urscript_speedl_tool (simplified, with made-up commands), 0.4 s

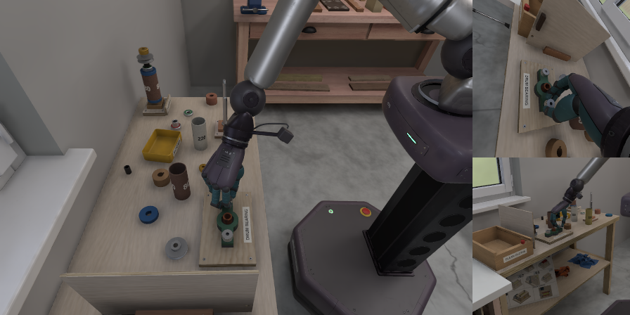R -10 515 380, 1 100 1, -48 1 -88, 14, tips 16 31 124, 23 58 124, 5 62 125, -9 40 58, -21 40 53. Base. Camera 572, 1 70 71, 100 -2 0

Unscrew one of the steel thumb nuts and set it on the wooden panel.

speedl(in_tool([0.000, 0.001, -0.008, -0.01, 0.00, -0.03]), a=5)
rq_move(254)
set_thumb([0.000, 0.000, -0.002])
set_index([0.000, -0.001, -0.003])
set_middle([0.000, 0.000, 0.000])
set_ring([-0.002, 0.002, -0.001])
set_little([0.000, 0.000, 0.000])
set_base([0.000, 0.000, 0.000])
